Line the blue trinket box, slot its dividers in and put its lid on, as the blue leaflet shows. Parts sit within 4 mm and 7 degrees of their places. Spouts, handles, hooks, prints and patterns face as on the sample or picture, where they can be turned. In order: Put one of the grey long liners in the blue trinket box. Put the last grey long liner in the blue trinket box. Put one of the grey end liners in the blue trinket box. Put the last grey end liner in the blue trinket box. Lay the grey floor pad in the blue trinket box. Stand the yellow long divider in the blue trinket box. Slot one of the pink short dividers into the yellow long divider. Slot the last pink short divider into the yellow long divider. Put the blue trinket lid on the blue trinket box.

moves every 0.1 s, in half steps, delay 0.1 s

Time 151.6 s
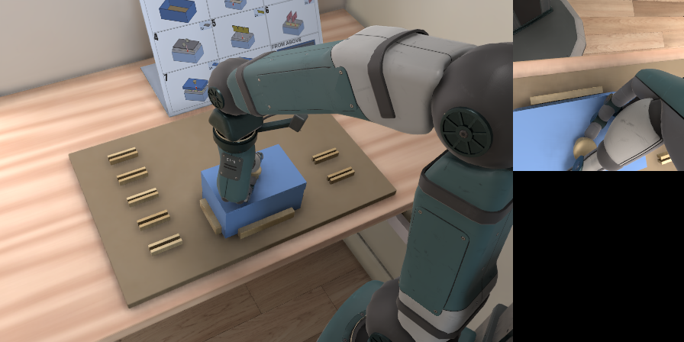C549 R510671389523580555470560426026t516499626i520540615m506540564e554567327

Rt502500500i500502501
Ri500503502
Rt500501500
hold
Ri500502501
Rt500501500i500502500
Rt500497500i501503500
R499502498
R500500496i502504502
R500498491t500499500i502505504
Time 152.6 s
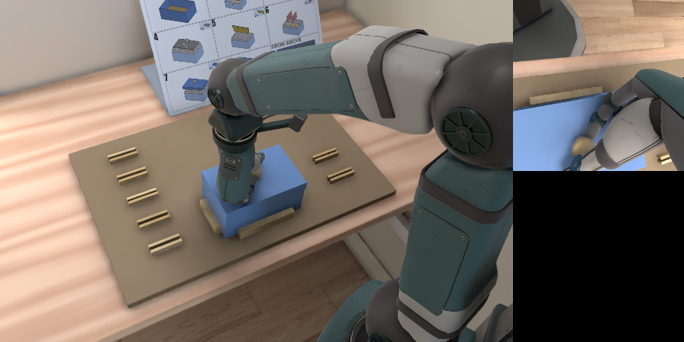C549 R510671388523580555470560426028t517498626i520541615m506540564e555567326

R499492487i501505505
R499472489i500504504
R499450494t500498499i499500501
R499434498t499491498i499497498
R500426500t499488496i499496497
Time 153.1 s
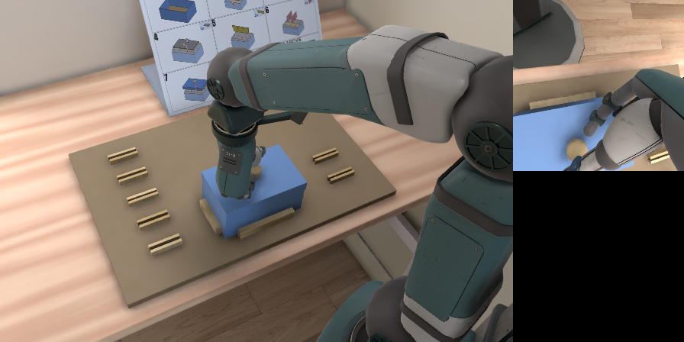C549 R509661386523580555470560426032t517495625i521544619m506540564e559566321

R500422500t499488496
R500426500t499492497
R500438500t499495498i500499499
R500450500
R501472502
